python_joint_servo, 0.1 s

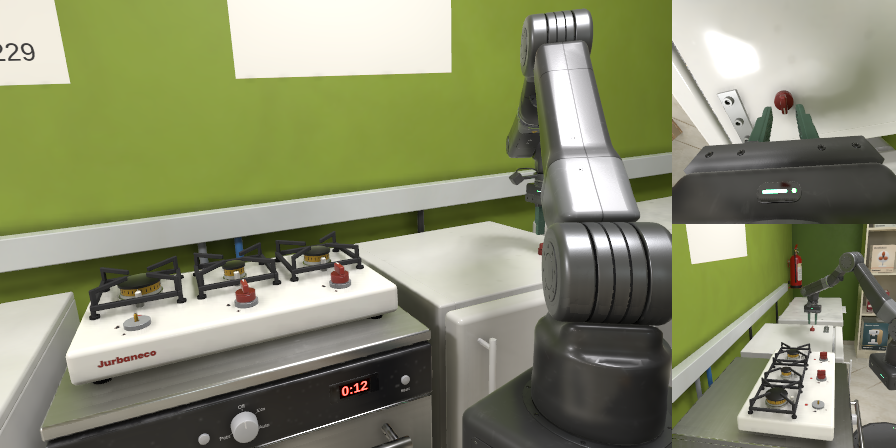R joints 50 53 60 0 67 63, 419 -521 910, 0 0 -100, 93 -38 0, 33. Torso joints 444. Base. Camera -159 528 1215, 80 -56 -23, -58 -81 -7
arm.servo_j([0.864, 0.929, 1.043, 0.001, 1.163, 1.092])
arm.gripper.move(0.033)
torso.move(0.444)
base.move(0.000, 0.000, 0.000)

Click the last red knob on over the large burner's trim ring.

arm.servo_j([0.864, 0.936, 1.045, 0.002, 1.156, 1.088])
